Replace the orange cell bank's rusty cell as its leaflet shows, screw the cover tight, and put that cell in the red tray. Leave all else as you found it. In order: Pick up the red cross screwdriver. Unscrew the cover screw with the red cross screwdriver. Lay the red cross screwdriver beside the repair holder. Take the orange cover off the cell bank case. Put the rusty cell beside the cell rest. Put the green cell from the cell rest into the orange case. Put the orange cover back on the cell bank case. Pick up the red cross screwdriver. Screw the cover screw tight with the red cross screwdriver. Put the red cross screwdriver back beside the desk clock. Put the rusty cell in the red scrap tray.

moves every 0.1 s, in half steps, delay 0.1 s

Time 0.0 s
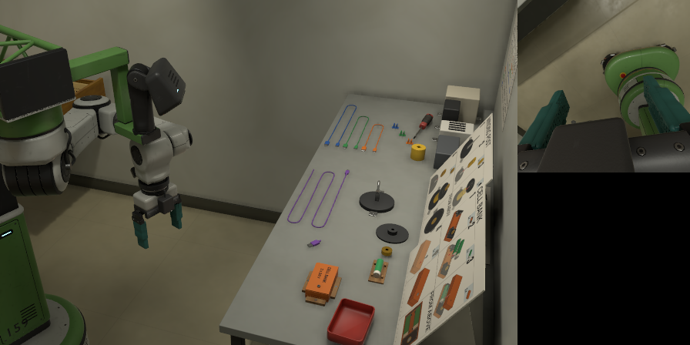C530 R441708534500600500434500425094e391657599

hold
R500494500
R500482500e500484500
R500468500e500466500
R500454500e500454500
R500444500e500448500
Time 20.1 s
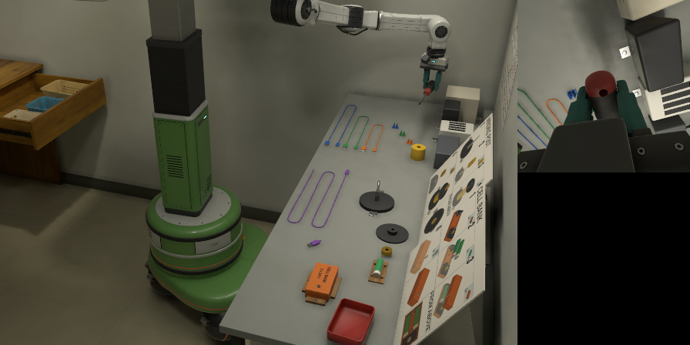C530 R667714774500600500587500451033e585647787

B497454500
R500498500 B496447500
B496442500
B497438499
B497436499
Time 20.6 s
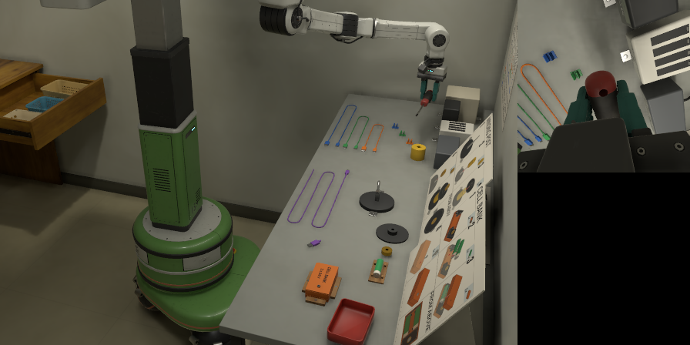C530 R657714746500600500587500451033e576647758

B496436500
B496438500
B496442500
B497448499
B498455499
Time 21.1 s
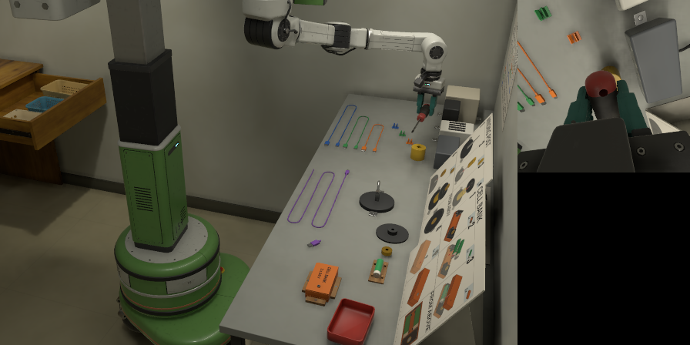C530 R646713715500600500587500451033e565647728

B498463500
B498472500
B499482500
hold
hold
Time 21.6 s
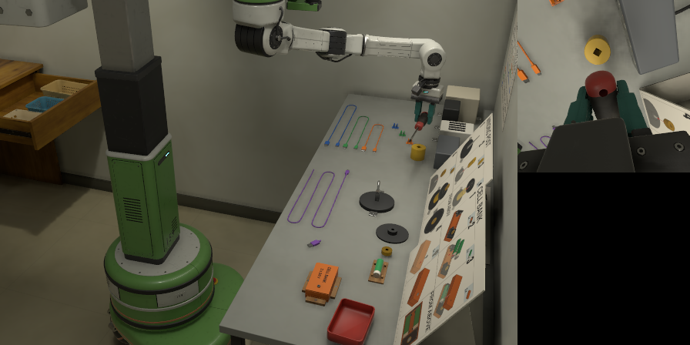C530 R642714703500600500587500451033e561647715

hold
hold
hold
hold
R489498484 B500500500
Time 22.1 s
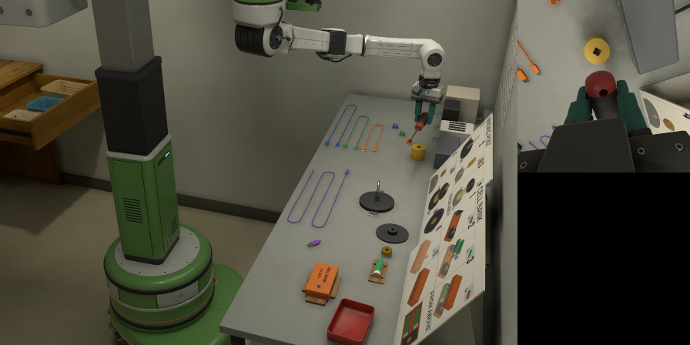C530 R642714703500600500587500451033e561647715

R475500466500504502500
R455502439499514504500
R440502422498524511500
R431502410495538515500e494510501
R426502404492552522500e505502495
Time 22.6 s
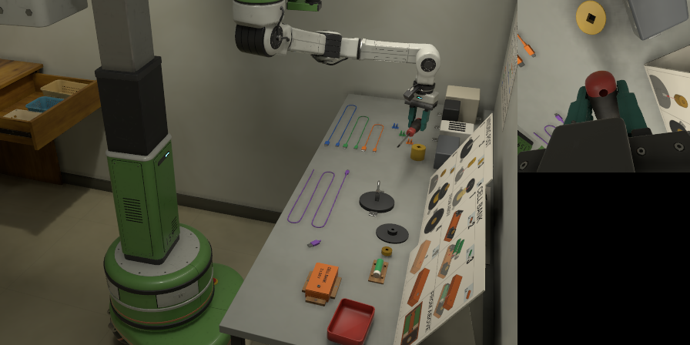C530 R630714687494600500577504437033e557650717

R424502405489562525500
R424500403487568527500
R423500401483570528500
R423500401479570527500e523514471
R423498401474568525500e527502472
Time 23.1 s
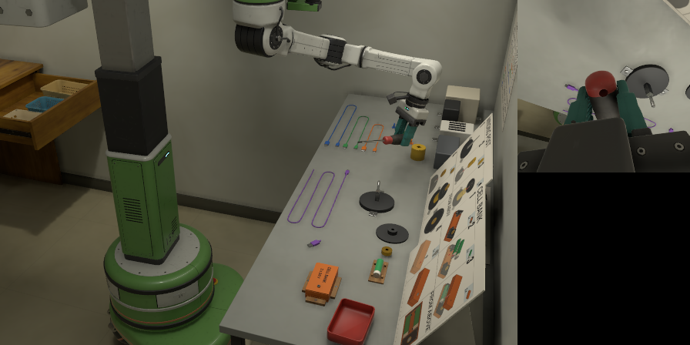C530 R611715662472596497527505404033e561653712

R424498403471568526500e533496469
R424496403469566527500e533504463
R424496403467564527500e535502460
R424494403462562526500e530514455
R426492404460560524500e523528451
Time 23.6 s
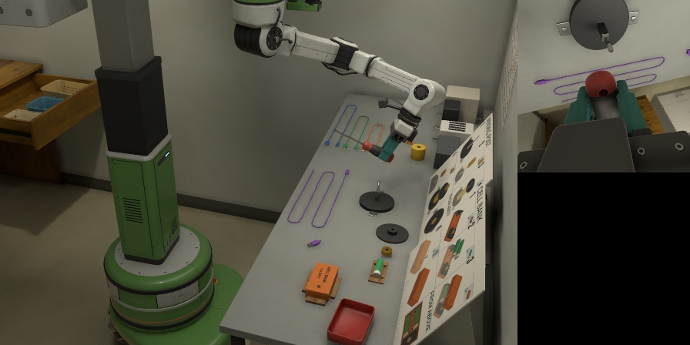C530 R591714637449586495471477407033e569654703

R426492402456558523500e524526448
R424494403454556523500e526520446
R424494405452554524500e519530441
R426494404449552522500e510546435
R428494404445548523500e503554432
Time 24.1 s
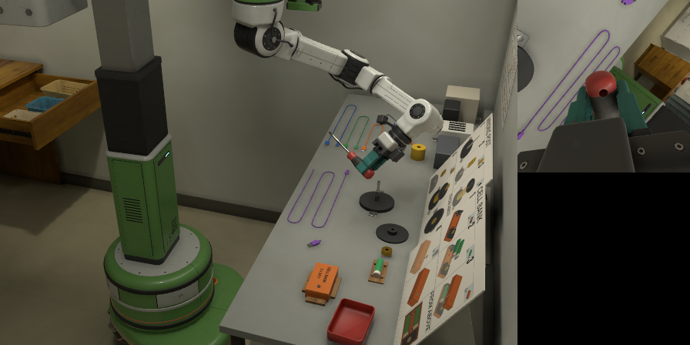C530 R572712612429570493442436450033e574662688

R426494404443546521500
R426494404441542522500
R426490404441540522500
R431476408441536520500e491542424
R434460411440532518500e494532430
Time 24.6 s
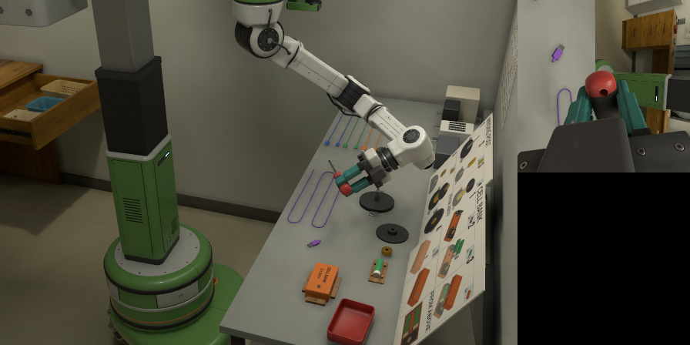C530 R553710587414550491449415513033e572676668

R437444417442528517500e493526432
R439432418444524517500e491524433
R439428420444522517500e489520433
R439428420442520517500e486520429
R439432418441518520500e481520426
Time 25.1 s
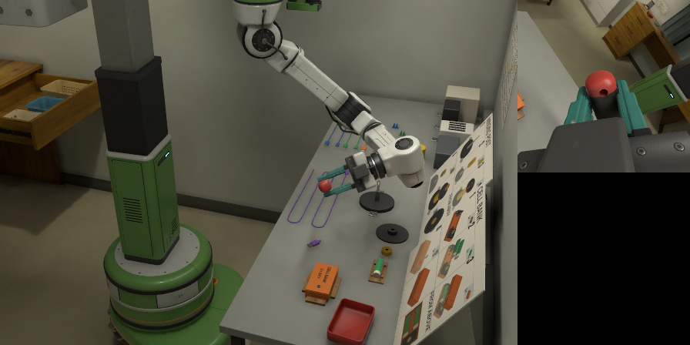C530 R537693565406532490470430565033e570682650

R439436418438516518500e479518425
R436446415436512519500e472518422
R436454411434510519500e468516419
R433470407436508519500e457520415
R433490407442504517500
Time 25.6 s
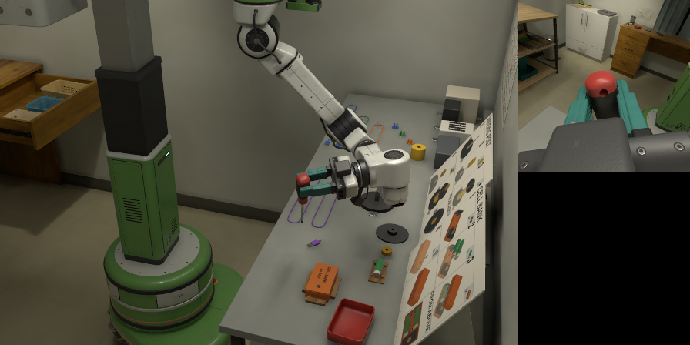C530 R521680542401510491488475596033e563686628

R436518411454500513500
R441542418467498509500
R452566434483498505500
R466580452492500502500
R482582473e478498470
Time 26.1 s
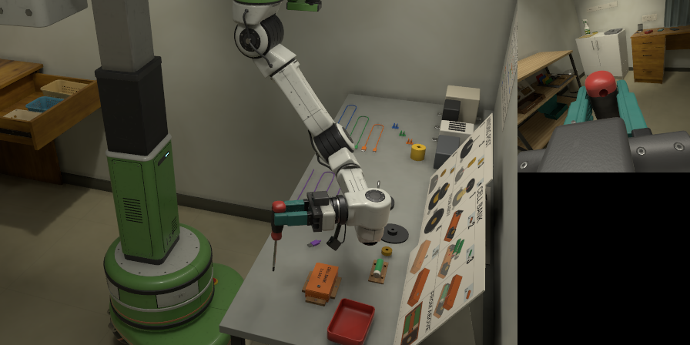C530 R507692524400499490490500600033e552688611

R491574487e486498480
R499556496
R500540498
R500528500
R500522500
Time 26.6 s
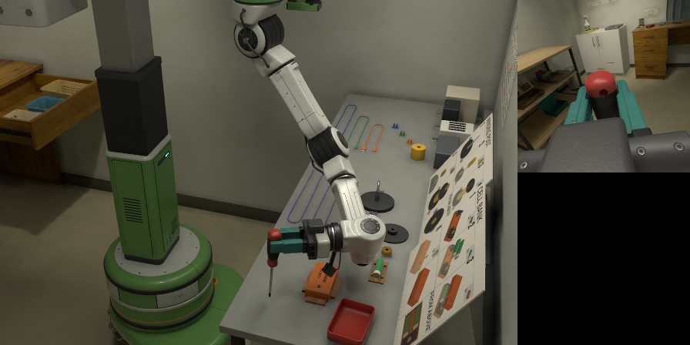C530 R506705522400500490490500600033e548688607

R500518500
R500516500
R500516500
R500512500
R498510500
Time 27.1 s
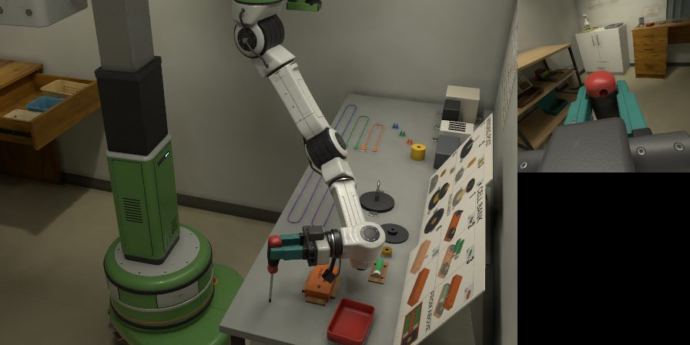C530 R507709522400499490490500600033e547688606

hold
hold
R511512502500500492506
R525514503501500485500
R538518505502500477500
R538522505502500471500
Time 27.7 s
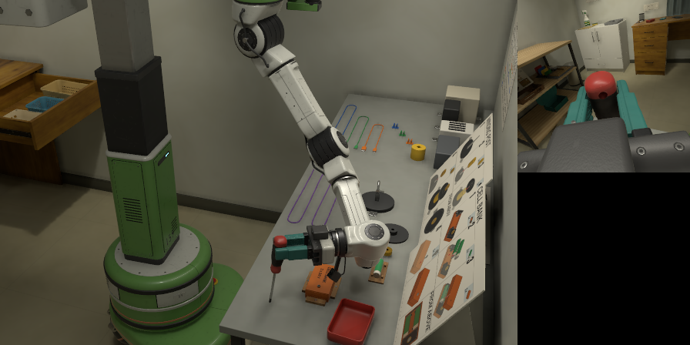C530 R511710522401506490490501599033e550686606

R532522506505500462500
R523520504505500454500e547474519
R515516501504500448500e549470519
R508512500504500448500e544468516
R504508501504500448500e541466510
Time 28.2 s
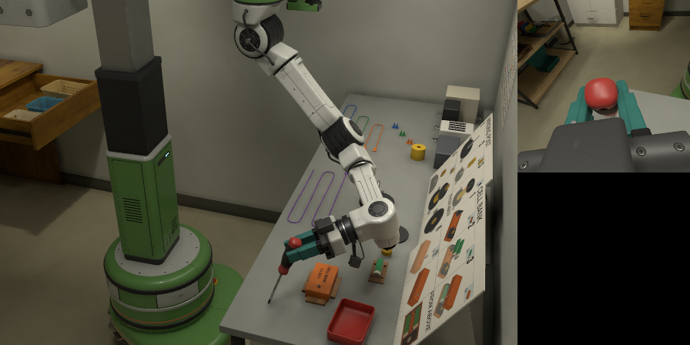C530 R517713523410543491490500599032e561679610

R502506502504500448500e539460502
R504506501504500448506
R504504501506500448500
R504504501506500448500
R504504499506500448500
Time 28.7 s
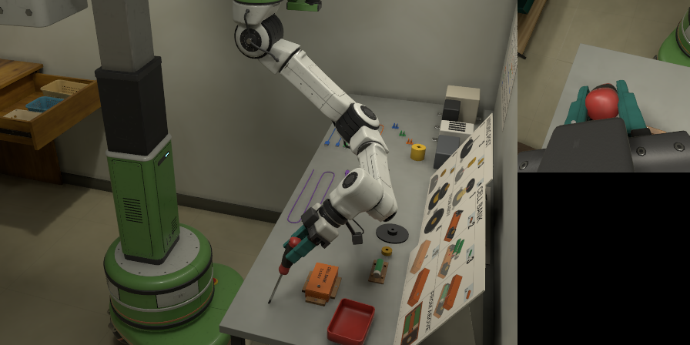C530 R518715523439579494490500599032e569668608

R504502499504500450500
R504502501505500452500e511440461
R502502502505500462500
R502502500503500473500
R502500502501500485500
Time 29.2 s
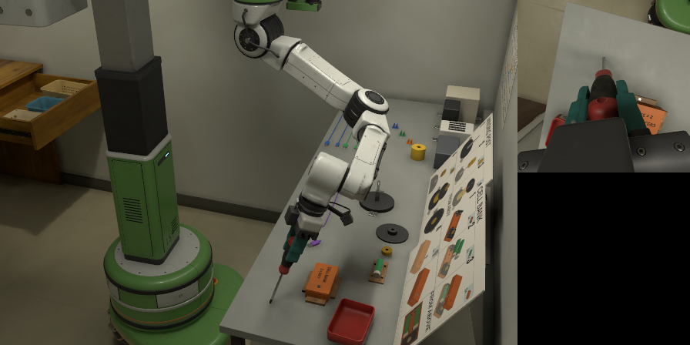C530 R519715523470595497490500599032e571656600

hold
R500500500
hold
hold
R500482500500500500490
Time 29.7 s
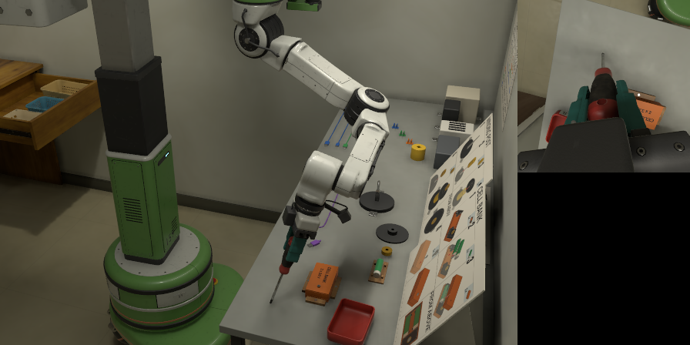C530 R519715523472596497490500599032e571655599

R502462502500502498500
R520442508496516491500e520456498
R540436515493534483500e527440501
R559448519493554473500e527434503
R567468521491566465500e524438506
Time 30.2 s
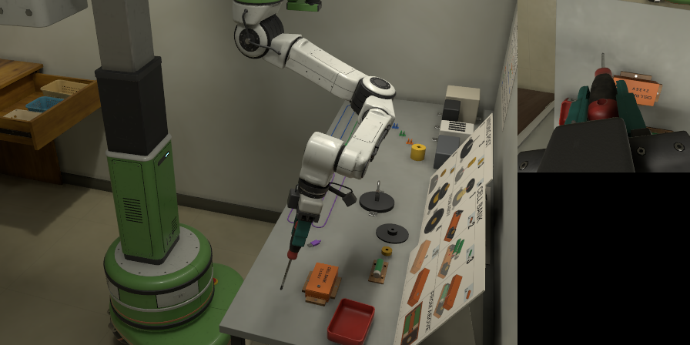C530 R526703526483599498512504599032e576644599

R561484521495564466500e517450505
R550490517499550474500e513462506
R535496511501532484500e509476506
R524496508500518492500e507484507
R513498504
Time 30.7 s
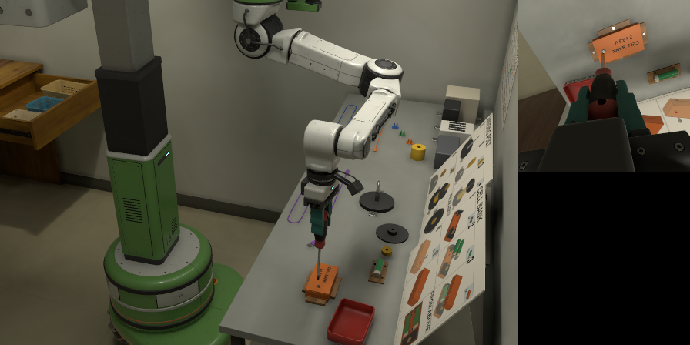C530 R538700530503600498550500586032e580635601

R504498501500502498500
hold
hold
hold
R498508498
R494518499
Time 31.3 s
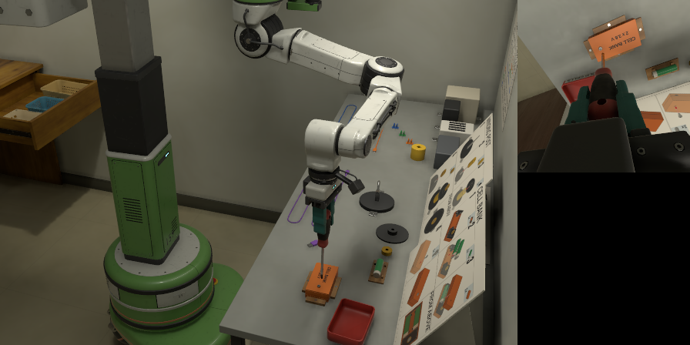C530 R539700530504600498551500586032e580635601

R494522499500500502500
R495520497
R496520499
R496518501500496500500
R500510500500478500500
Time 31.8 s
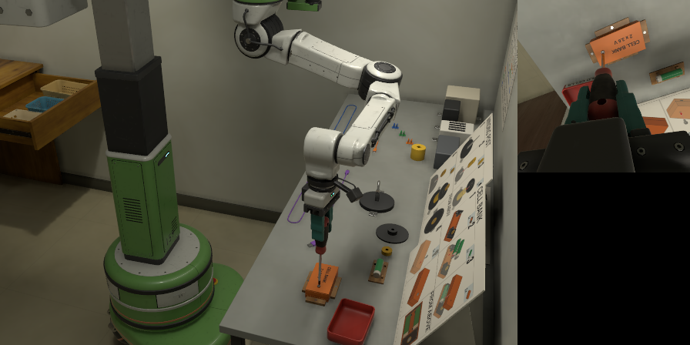C530 R537706529503600498551500586032e579638600

R500508500500456500500
R500508500500424500500e496514499
R500506500500398500500e496516501
R500506500500384500500
R500506500500382500500e494522501
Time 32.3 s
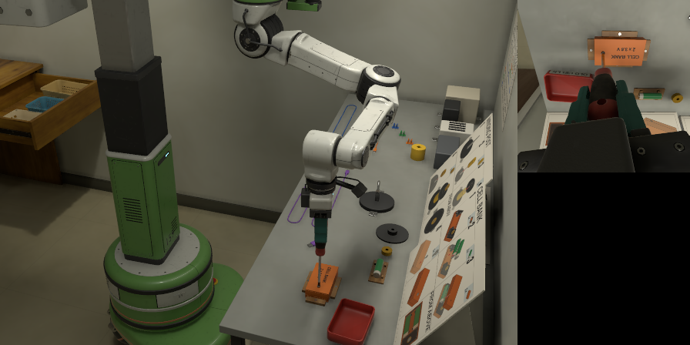C530 R537706529504600500493500600032e577641600

R500506500500382500500
R502506500500380500500
R502506500500380500500e495526507
R502506502498380500500
R500506502500382500500
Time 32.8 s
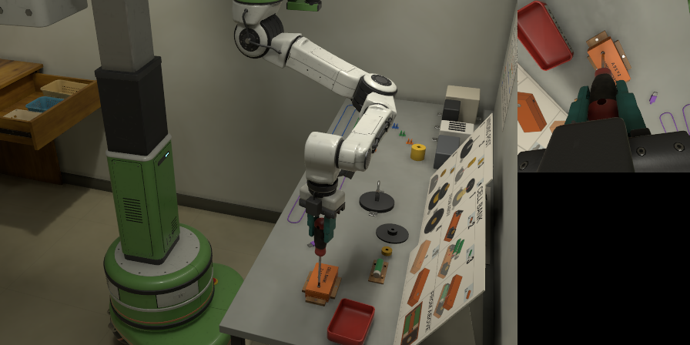C530 R537706529502600503409500543032e576647600

R500504500500382500500e493528507
R502504500500380500500
R502504502500380500500e494528511
R502504502500382500500
R500504502500382500500e492530512
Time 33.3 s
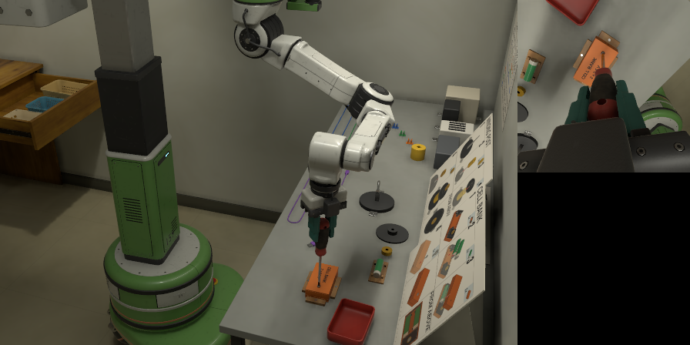C530 R537706529498600503418500442031e574654602

R500504502500380500500
R500504502500380502500e490534512
R500504502500380502500
R500504502500382502500
R500504500500382500500e483534509
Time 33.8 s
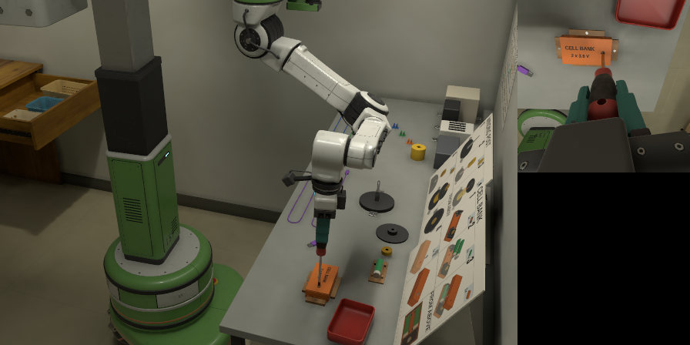C530 R538706529497600500511500401031e571663605

R500504500500386500500
R500504500500406500500
R500504500500434500500e489520506
R500504500498464500500
hold
